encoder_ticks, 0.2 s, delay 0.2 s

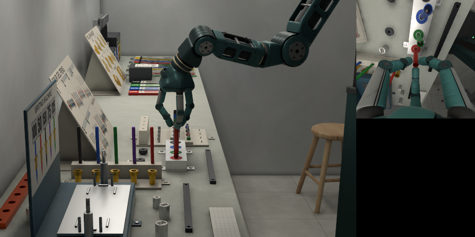R joints -83 26 79 -25 -73 -140, 187 491 137, 0 0 -100, -72 -69 0, 17, tips 0 -17 152, 14 8 151, -15 8 152. Torso joints 792. Base. Camera -1227 1226 564, 86 -45 -25, -46 -89 1
1107,2346,2942,1766,1217,450,17,0,-17,152,14,8,151,-15,8,152,792,0,0,2048

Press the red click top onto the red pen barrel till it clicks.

1096,2361,2934,1717,1167,537,16,0,-15,151,13,7,151,-13,7,151,792,0,0,2048
